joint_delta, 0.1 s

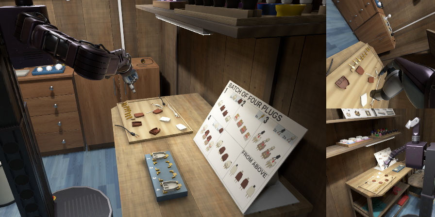R joints 65 61 -88 127 53 -42 -11, 422 -106 200, 37 -7 -93, 19 98 0, 29, tips 13 11 105, 12 68 105, 5 37 62, -8 34 56, -18 33 50. Torso joints 780. Base. Camera 163 -1135 587, 33 84 -42, 93 -37 -2

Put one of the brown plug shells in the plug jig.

R498502505502503497498501t500500500i500500500m500500500r500500500l500500500 T475 B500500500
